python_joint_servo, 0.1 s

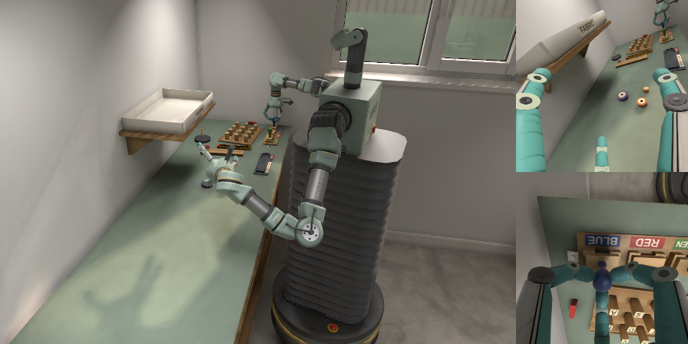R joints 66 51 -56 47 105 -109 -51, 551 -548 66, 0 1 -100, 21 98 1, 24, tips 0 -19 133, 17 10 132, -18 10 132. L joints -13 42 39 118 -93 78 -156, 408 358 240, 68 -71 -18, -71 -70 4, 142, tips 0 82 147, 71 -41 147, -71 -41 147. Torso joints 377. Base. Camera -248 1394 875, 37 -79 -48, -90 -43 2
right.servo_j([1.152, 0.885, -0.984, 0.823, 1.835, -1.910, -0.887])
right.gripper.move(0.024)
right.move_thumb(0.000, -0.019, 0.133)
right.move_index(0.017, 0.010, 0.132)
right.move_middle(-0.018, 0.010, 0.132)
left.servo_j([-0.218, 0.733, 0.681, 2.068, -1.621, 1.367, -2.716])
left.gripper.move(0.142)
left.move_thumb(0.000, 0.082, 0.147)
left.move_index(0.071, -0.041, 0.147)
left.move_middle(-0.071, -0.041, 0.147)
torso.move(0.377)
base.move(0.000, 0.000, 0.000)

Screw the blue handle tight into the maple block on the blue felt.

right.servo_j([1.153, 0.885, -0.984, 0.824, 1.835, -1.911, -0.886])
right.gripper.move(0.020)
right.move_thumb(0.000, -0.018, 0.132)
right.move_index(0.014, 0.008, 0.131)
right.move_middle(-0.014, 0.008, 0.131)
